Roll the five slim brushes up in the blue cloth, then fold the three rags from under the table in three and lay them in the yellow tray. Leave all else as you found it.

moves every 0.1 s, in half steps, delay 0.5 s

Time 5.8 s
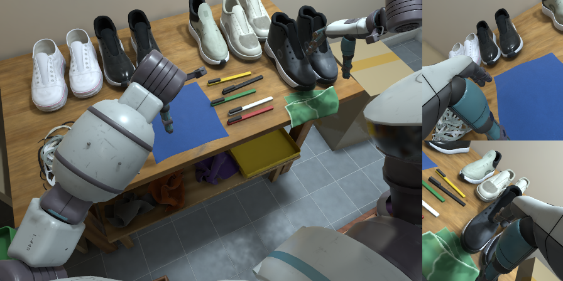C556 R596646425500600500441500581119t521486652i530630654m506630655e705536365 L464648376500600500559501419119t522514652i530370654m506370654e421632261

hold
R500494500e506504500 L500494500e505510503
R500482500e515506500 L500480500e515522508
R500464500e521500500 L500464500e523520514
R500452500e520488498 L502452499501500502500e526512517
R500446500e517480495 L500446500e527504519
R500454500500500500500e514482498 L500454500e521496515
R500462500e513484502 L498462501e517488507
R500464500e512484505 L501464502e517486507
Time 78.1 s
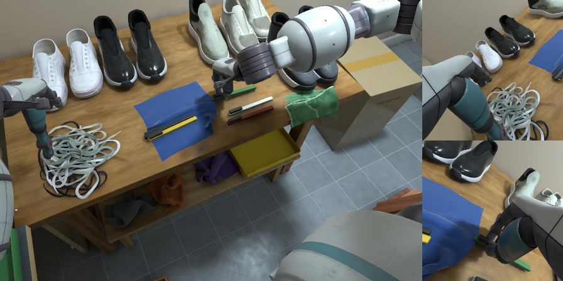C556 R514668413498600505463495593005t521546653i530573654m505571654e634598420 L410628348499600500519500402119t522514652i530370654m506370654e427615218

L547520544502510499500t499489500i500510500m500511500
L546520543502508499500t499490500i500510500m500511500
L547522544502508499500t500489500i500510500m500511500
L547522544501508502500t500489500i500510500m500511500
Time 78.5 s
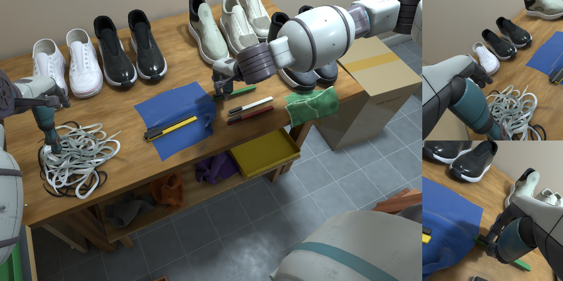C556 R514668413498600505463495593005t521546653i530573654m505571654e634598420 L415630353499600500515500401106t522506653i530380655m506378654e427619224

L547522544501508502500t500489500i500511500m500511500
L547520544502508499500t500490500i500511500m500511500
L546520543502510499500t500491500i500505500m500505500
L546520543502510499500t500498500i500505500m500504500
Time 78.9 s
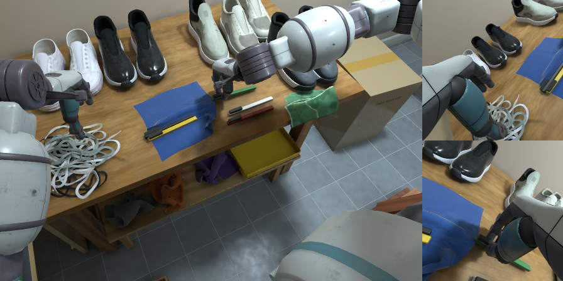C556 R514668413498600505463495593005t521546653i530573654m505571654e633598420 L425635362499600501509501400079t521492653i530393655m506392654e429624232

L547520544502508499500t500498500m500502500e508514541
L547522544502508499500
L547522544502510499500t501491499i500507499m500503499
L549522544502510499500t500498500i500500499m500501500
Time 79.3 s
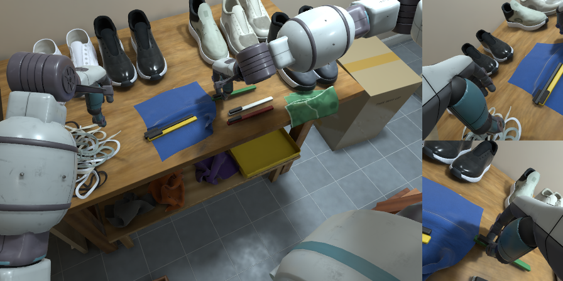C556 R514668413498600505463495593005t521546653i530573654m505571654e633598420 L435639372499600501503501400053t521479653i530406655m506406654e431629241

L546522543500508500500i500499500
L546528541500506500500
L543530539502506501500m500499500
L541536538t500501500
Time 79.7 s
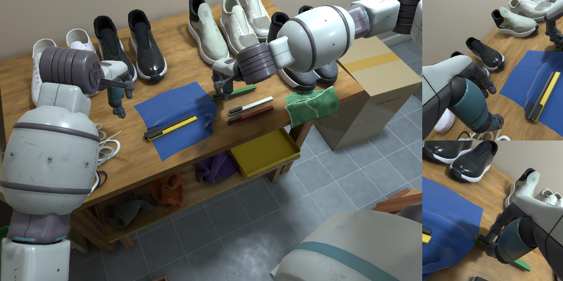C556 R514668413498600505463495593005t521546653i530573654m505571654e633598420 L444643380499600502497502400047t521477653i530409655m506409654e432632248

L540540536
L539546534
L534548530
L525554522
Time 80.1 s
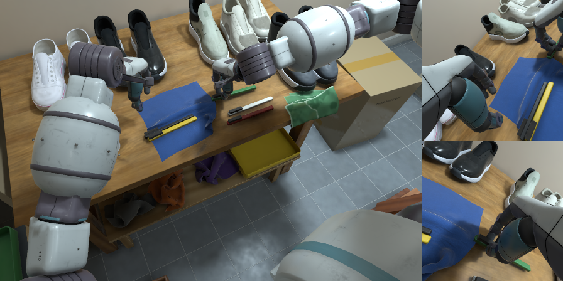C556 R514668413498600505463495593005t521546653i530573654m505571654e633598420 L454648389500600502491502400044t521474653i530410655m506410654e436636257

Rt502509497 L516558512
L506550505
L501536502
L500518500
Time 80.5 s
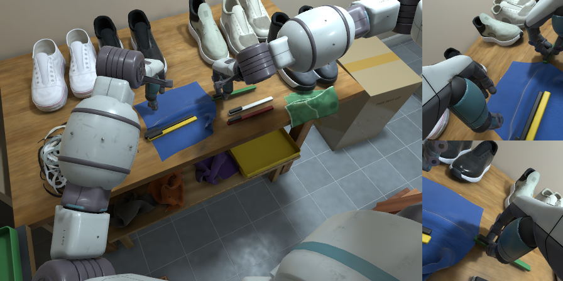C556 R514668413498600505463495593005t521546653i530573654m505571654e633598420 L464658397499600503489503401045t521475653i530409655m506409654e442642265

L500506500
hold
hold
hold
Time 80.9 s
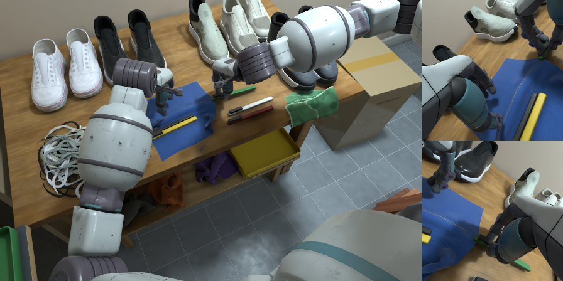C556 R514668413498600505463495593005t521546653i530573654m505571654e633598420 L467668400499600503489503401045t521475653i530409655m506409654e444646265

L500508500
L500514500
hold
L500504500
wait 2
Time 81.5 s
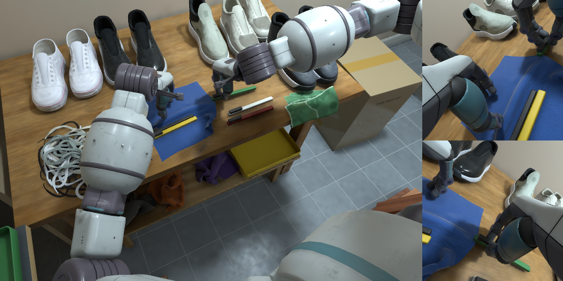C556 R514668413498600505463495593005t521546653i530573654m505571654e634598420 L467671400499600503489503401045t521475653i530409655m506409654e445647264

L500502500
L500504500
hold
hold
hold
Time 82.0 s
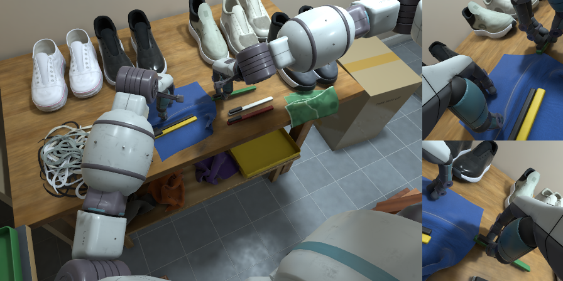C556 R514668413498600505463495593005t521546653i530573654m505571654e634598420 L467672400499600503489503401045t521475653i530409655m506409654e445648264

L499502498
L499504498
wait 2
L500504500
L500506500
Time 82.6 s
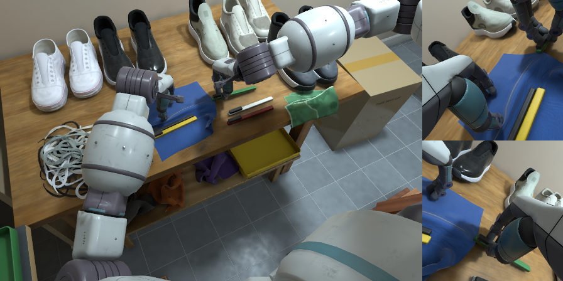C556 R514668413498600505463495593005t521546653i530573654m505571654e634598420 L467673400499600503489503401045t521475653i530409655m506409654e446648264

hold
Lt500501500
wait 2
R501500502
R502500501
R505498503
R507498502
R507498504
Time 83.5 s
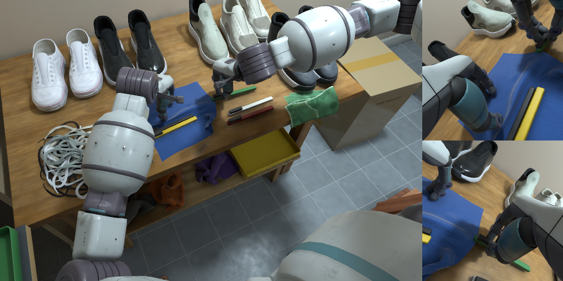C556 R514668413498600505463495593005t521546653i530573654m505571654e634598420 L466673400499600503489503401045t521474653i530409655m506409654e446648264

R506498505
R505498503 Lt500502501
R505500503
Rt501508498m501496498
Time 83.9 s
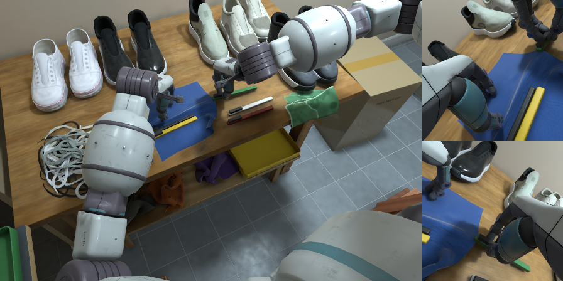C556 R514668413498600505463495593005t522546653i530573654m505571654e634598420 L466673400499600503489503401045t521474653i530409655m506409654e446648264

L500506500
hold
hold
R500500500 L500510500
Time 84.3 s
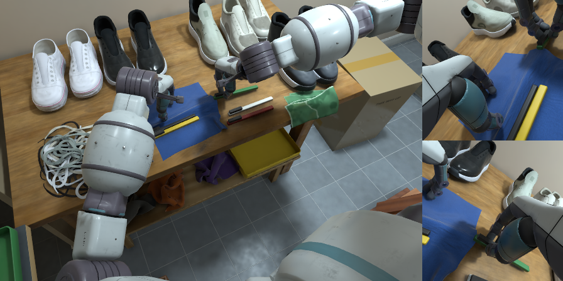C556 R516667413498600505463495593005t522546653i530573654m505571654e636597420 L466673400499600503489503401045t521474653i530409655m506409654e446648264

L500512500
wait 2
R503500503 Lt501502500
R506500505
R507500504
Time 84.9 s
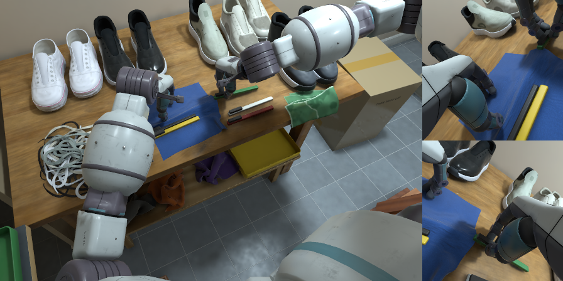C556 R516667413498600505463495593005t522546653i530573654m506571654e636597420 L467673400499600503489503401045t521475654i530409655m506409654e446648264

R507502504t499509497i500494498
Rt499511497i500493498
Rt499512496i500492497m500496498
Rt500513496i499491497
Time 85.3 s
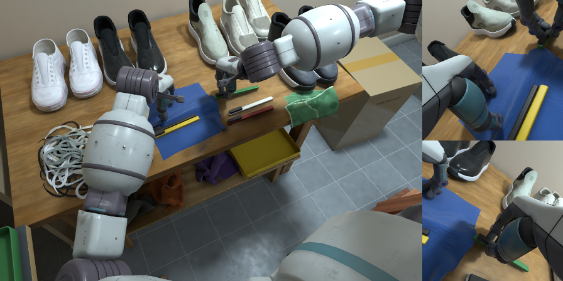C556 R516667414498600505463495593005t522546653i530573654m506571654e636597420 L467673400499600503489502401045t521475653i530409655m506409654e446648264

hold
R501500502
R503500503
R506500505
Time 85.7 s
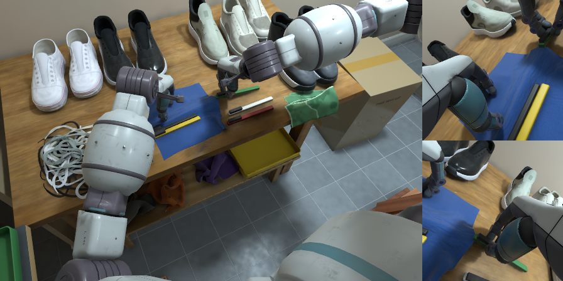C556 R517667414498600505463495593005t522546653i530572654m506570654e638597419 L467673400499600503489502401045t521475653i530409655m506409654e446648264

R507500504
R507502504
R506502505
hold
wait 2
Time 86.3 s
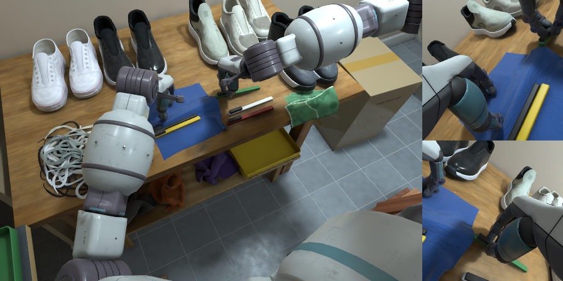C556 R518667414498600505463495593005t522546653i529573654m506570654e639597419 L467673400499600503489502401045t521475653i530409655m506409654e446648264

hold
Rt499512496
hold
hold
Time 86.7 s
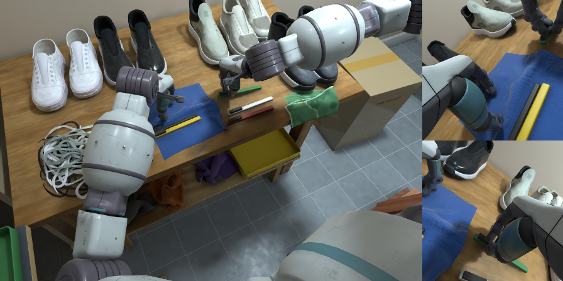C556 R519667415498600505463495593005t522546653i529573654m506570654e640597419 L467673400499600503489502401045t521475653i530409655m506409654e446648264

hold
R498510501 L499508498
R498518501e498502501 L499506498
L500504500
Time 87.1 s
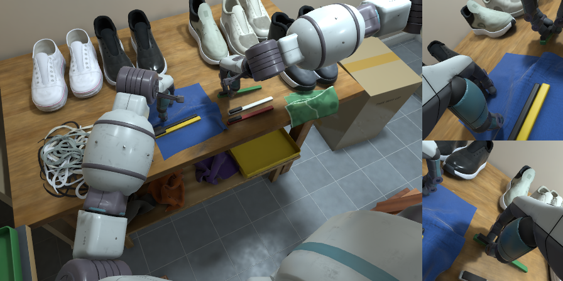C556 R519667415498600505463495593005t522546653i529573654m506571654e640597419 L467673400499600503489502401045t521475653i530409655m506409654e446648264

R500504500
R500502500
Lt500502500
hold
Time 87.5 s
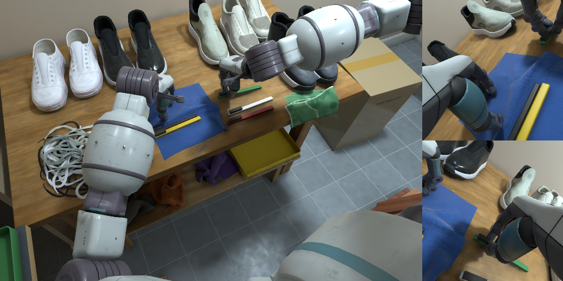C556 R519669415498600505463495593005t522546653i529573654m506571654e640597419 L467673400499600503489503401045t521474653i530409655m506409654e446648264

L499504502
R500502500
R500504500 L498504507
R500506500 L497504509
L495504512
R500504500 L495504512t499499500
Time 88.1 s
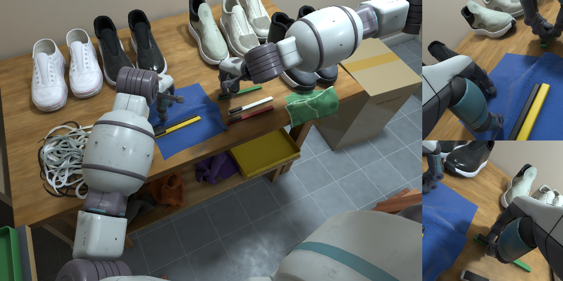C556 R519670415498600505463495593005t522546653i529573654m506570654e639597419 L467673400499600503489503401046t522476653i530409655m506409654e446648264

R500504500 L497504511t499498500
R500506500 L497504511t499497500
L495504512
R499504502 L495504512t499496500
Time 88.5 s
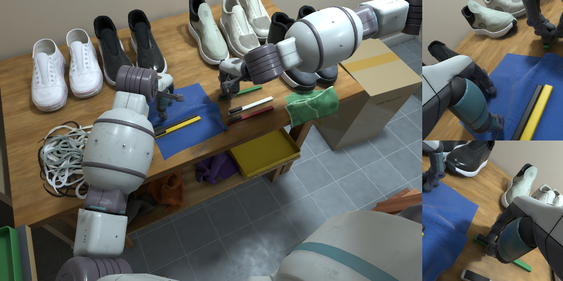C556 R519670415498600505463495593005t522546653i529573654m506570654e639598419 L466673401499600503489503401048t522477653i530409655m506409654e446648265

R499504502 L497504509
R500504500
L499504502t499497500
hold
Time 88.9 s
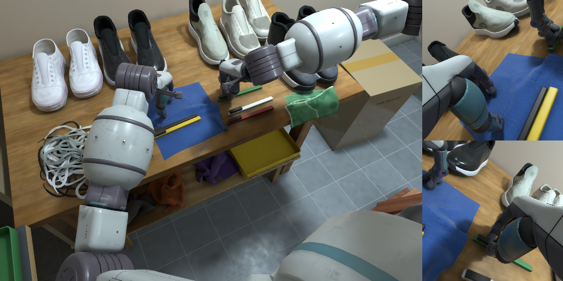C556 R519671415499600505463495593005t522546653i529573654m506570654e639598419 L465673404499600503489503401048t522477653i530409655m506409654e446648267

hold
Rt499506498i500495498m500498499 L499492502t500495500i500504500m500503500
Rt501500500i500499500m500499500 L498480501t500494500i500505500m500505500
Rt500499500i500501500m500501500 L494472493500494500500t501494500i500505500e488488495
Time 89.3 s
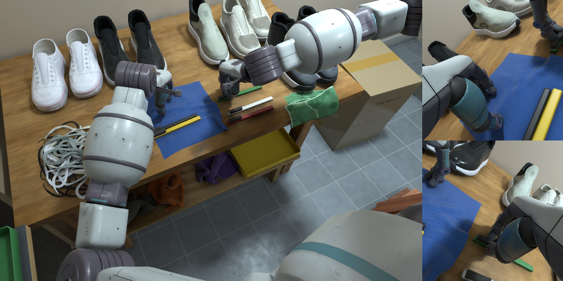C556 R519671415499600505463495593005t522546653i529573654m506570654e639598419 L465673405499600503489503401046t521475654i530409655m506409654e446647269

L492472486500488500500t500495500i500506500m500505500
Rt500500499i500501500m500502500 L486478481500484500500t500495500i500505500m500505500
Rt500499500i500502500m500502501 L485484477500480500500t500495500i500506500m500505500
Rt500495500i500506500m500506500 L484488475500480500500t500495500i500506500m500505500
Rt499491500i500507500m500508501 L484488475500480500500t500495500i500506500m500505500
